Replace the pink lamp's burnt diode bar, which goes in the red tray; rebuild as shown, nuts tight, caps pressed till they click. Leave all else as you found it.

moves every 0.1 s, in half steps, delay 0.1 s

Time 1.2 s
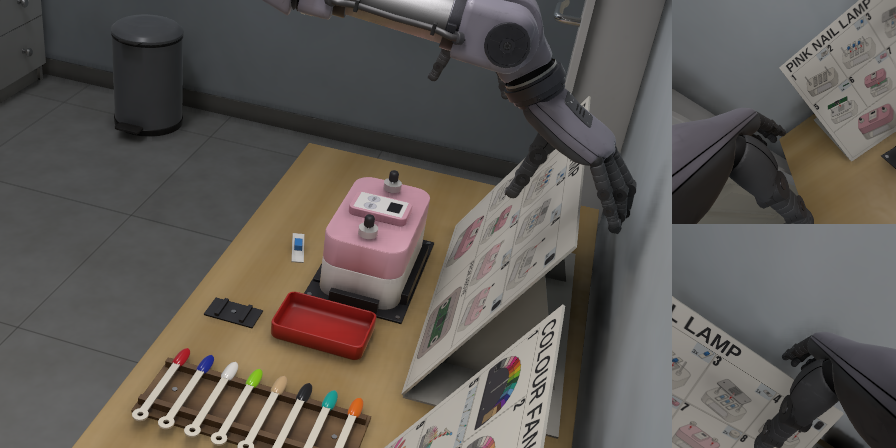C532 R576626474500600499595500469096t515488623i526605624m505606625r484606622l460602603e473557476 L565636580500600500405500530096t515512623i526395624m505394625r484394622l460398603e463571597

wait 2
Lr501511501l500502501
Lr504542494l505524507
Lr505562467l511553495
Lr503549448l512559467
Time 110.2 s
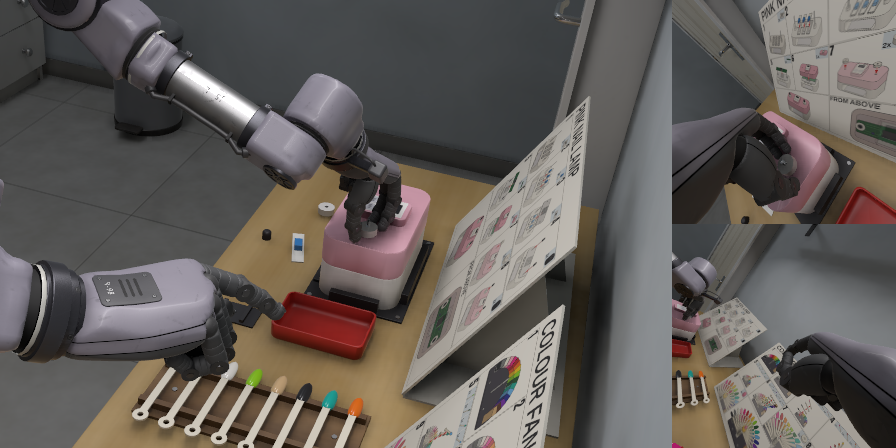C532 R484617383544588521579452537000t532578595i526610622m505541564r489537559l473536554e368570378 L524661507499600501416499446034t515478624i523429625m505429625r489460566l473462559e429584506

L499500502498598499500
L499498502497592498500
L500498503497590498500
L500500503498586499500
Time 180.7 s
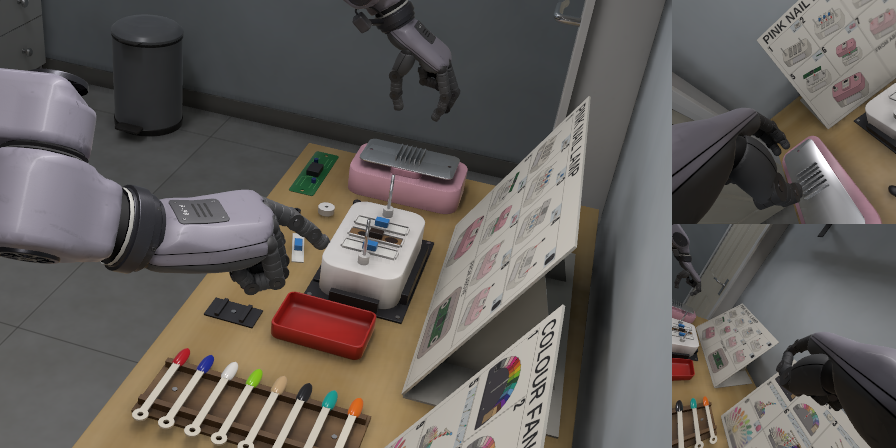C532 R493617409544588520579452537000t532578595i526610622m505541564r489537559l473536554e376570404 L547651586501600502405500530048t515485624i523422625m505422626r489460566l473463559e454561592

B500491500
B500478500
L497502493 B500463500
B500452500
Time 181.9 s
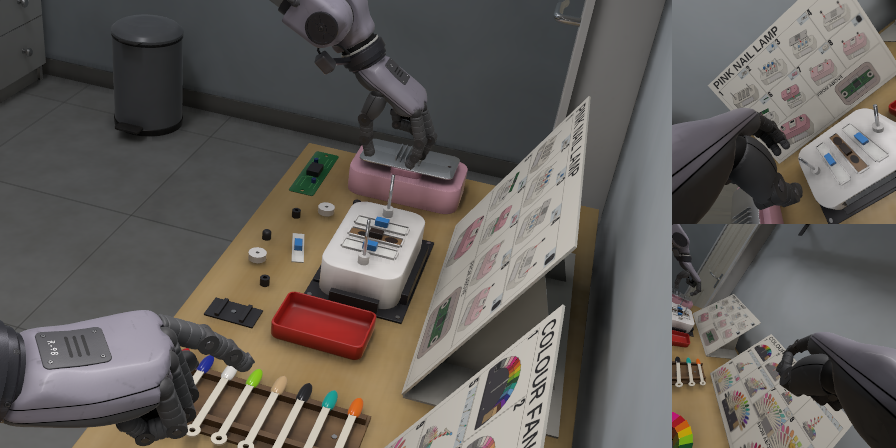C532 R480617367544588520579452537000t532578595i526610622m505541564r489537559l473536554e363569363 L533652544501600502405500530048t515485624i523422625m505422626r489460566l473463559e441561551

hold
hold
hold
hold
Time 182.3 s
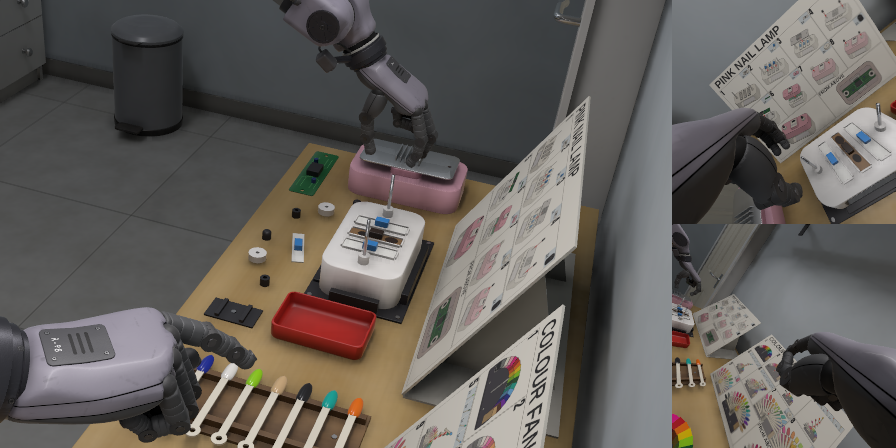C532 R480617368544588520579452537000t532578595i526610622m505541564r489537559l473536554e363570363 L534651545501600502405500530048t515485624i523422625m505422626r489460566l473463559e441561552

L500490500t500499500i500501500m500502500
L499482494501498498500t500495500i500505500m500505500
L496484482505496496500m500506500
L492494467510492497500t500495500i500505500m500506500
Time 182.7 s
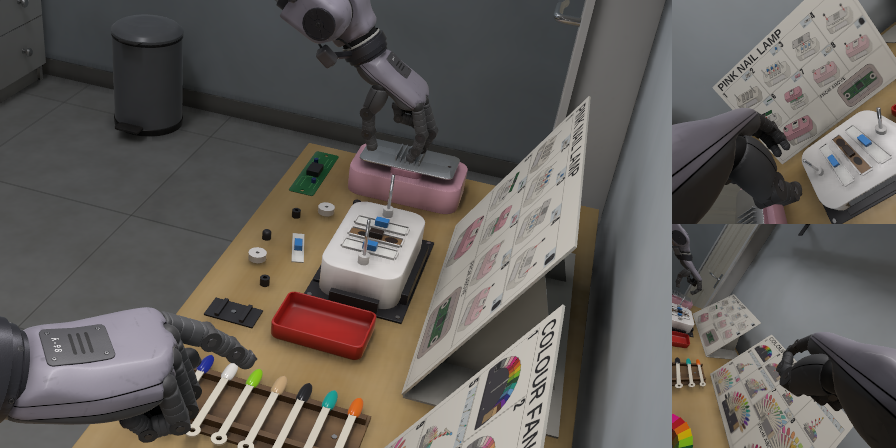C532 R480617368544588520579452537000t532578595i526610622m505541564r489537559l473536554e363570363 L533648542502600505404501528039t515481624i523426625m505427626r489460566l473463559e439560552

L488510447515486493500t500496500i500505500m500505500
L488522435519484491500t500496500i500504500
L486530431519484491500t501500500i500501500
L488534437519484491500t501493498i500504499m500504498r500500499l500500499
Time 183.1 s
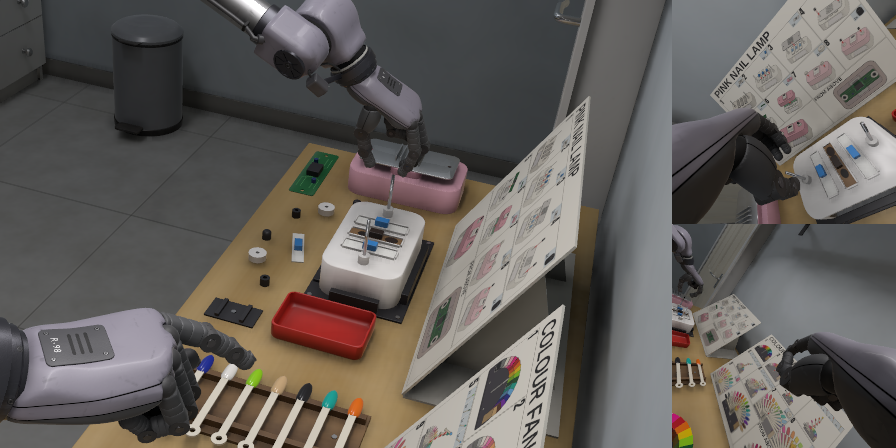C532 R480617367544588520579452537000t532578595i526610622m505541564r489537559l473536554e363570363 L531652531506598516402503518031t515477624i523430625m505431626r489460566l473463559e431572536

L492542453515488493500t500499500i500501500m500500499r500501500l500500501
L495548469511494495500t500497500i500502500m500501500r500501500l500500501
L498540486t500490498i500505499m500504499r500500498l500500498
L498526496t500500501i500499500m500499500r500499500l500500499
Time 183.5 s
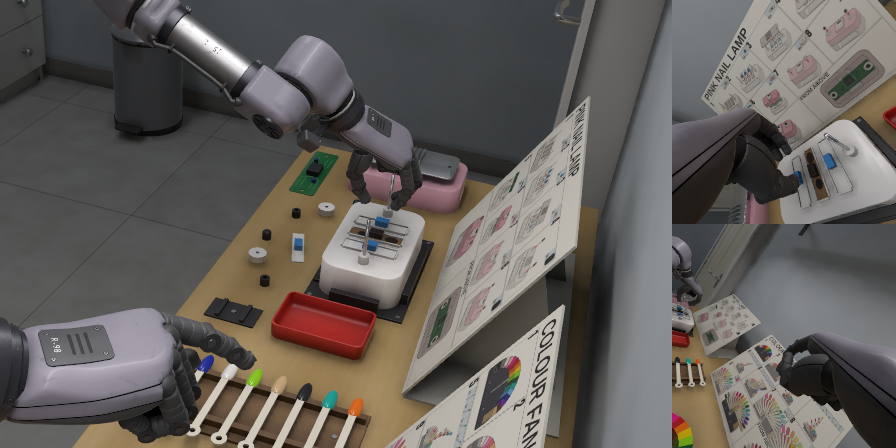C532 R480617367544588520579452537000t532578595i526610622m505541564r489537559l473536554e363570363 L529662523508597525401505513019t515469623i522435625m505435624r489460565l473462559e430579522

L499516502500500500500t500503501m500497501
L502510501l500500501
hold
L500502500
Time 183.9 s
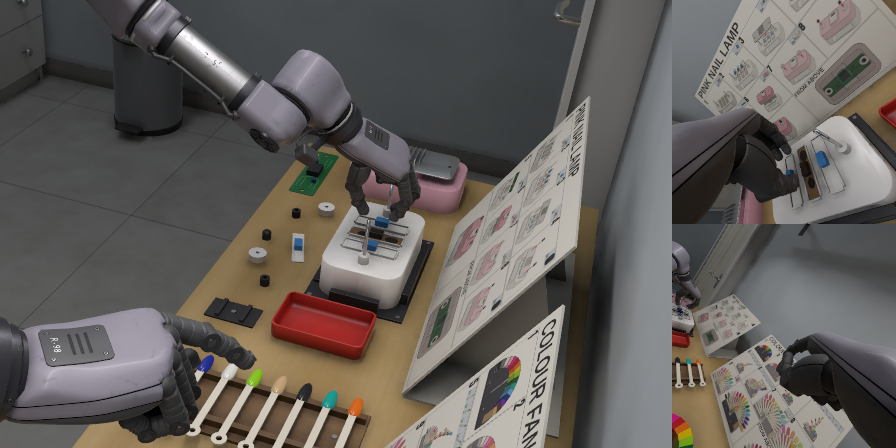C532 R480617368544588520579452537000t532578595i526610622m505541564r489537559l473536554e363570363 L529664524508597525401505513028t515475625i522431625m505431625r489459566l473463559e431580521

L500502500
hold
L500500500
hold
hold
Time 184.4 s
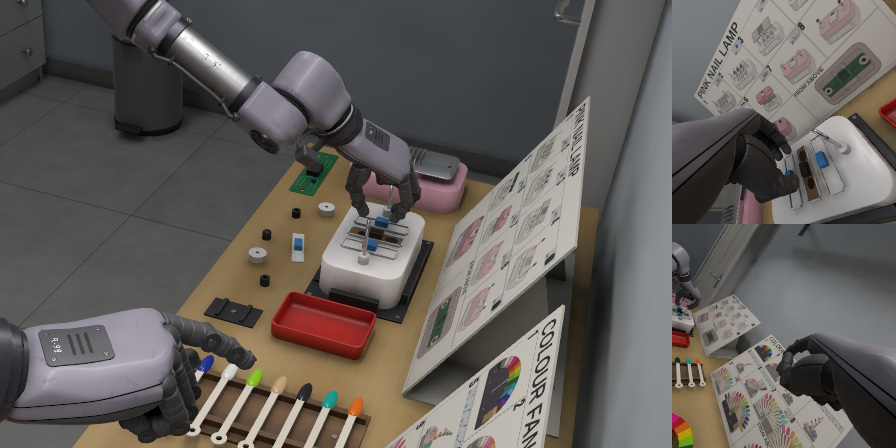C532 R480617368544588520579452537000t532578595i526610622m505541564r489537559l473536554e363570363 L529664524508597525401505513028t515475625i522431625m505431625r489459566l473462559e431580521

hold
hold
hold
hold
L500500503
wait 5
